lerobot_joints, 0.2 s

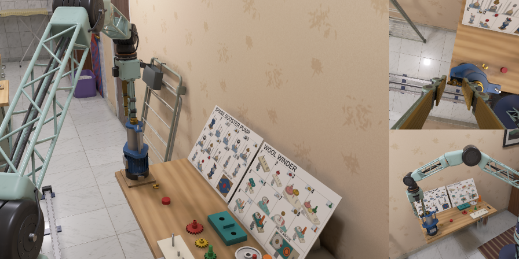R joints -13 54 59 0 67 -122, 1004 227 292, 0 0 -100, -71 -71 0, 45. Torso joints 156. Base. Camera -425 -557 913, 87 29 -40, 32 -95 0
{"j1.pos": -13.1, "j2.pos": 53.8, "j3.pos": 59.2, "j4.pos": -0.1, "j5.pos": 67.2, "j6.pos": -121.9, "grip.pos": 26, "t1.pos": 156.2, "forward.pos": 0.0, "left.pos": 0.0, "turn_left.pos": 0.0}

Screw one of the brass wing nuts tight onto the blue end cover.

{"j1.pos": -13.2, "j2.pos": 53.8, "j3.pos": 59.2, "j4.pos": -0.2, "j5.pos": 67.2, "j6.pos": -142.3, "grip.pos": 26, "t1.pos": 156.2, "forward.pos": 0.0, "left.pos": 0.0, "turn_left.pos": 0.0}
